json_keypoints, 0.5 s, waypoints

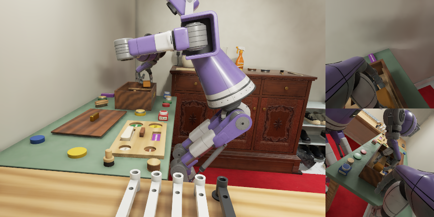R 360 -377 932, 0 0 -100, 0 100 0, 26, tips 15 26 124, 24 67 126, 6 67 125, -10 40 66. L 354 -186 873, -7 -31 -95, -100 -4 8, 40, tips 14 -3 125, 22 -58 125, 4 -58 125, -10 -40 66. Base. Camera 123 1139 1072, 8 -96 -27, -100 -9 4
{"right": {"points": [360.4, -376.9, 1052.0, 360.5, -400.3, 932.1, 360.3, -354.1, 932.0], "thumb": [14.8, 26.1, 124.1], "index": [23.7, 67.4, 125.8], "middle": [6.2, 67.2, 125.5], "ring": [-10.3, 40.1, 65.6]}, "left": {"points": [361.5, -148.4, 986.5, 323.5, -186.8, 875.1, 383.8, -184.4, 870.2], "thumb": [14.0, -2.7, 125.0], "index": [21.6, -58.0, 125.3], "middle": [4.1, -58.3, 125.1], "ring": [-10.0, -40.3, 66.1]}, "base": [0.0, 0.0, 0.000]}

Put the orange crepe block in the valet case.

{"right": {"points": [360.4, -376.9, 1052.1, 360.5, -400.3, 932.2, 360.3, -354.0, 932.1], "thumb": [14.9, 25.5, 124.0], "index": [23.6, 67.4, 125.8], "ring": [-10.3, 40.3, 65.2]}, "left": {"points": [361.6, -147.9, 940.4, 331.1, -186.3, 828.5, 376.7, -184.3, 824.7], "thumb": [14.5, -7.7, 124.8], "index": [21.4, -55.8, 124.7], "middle": [4.1, -56.4, 124.9], "ring": [-9.9, -40.3, 66.2]}, "base": [0.1, 0.0, 0.000]}
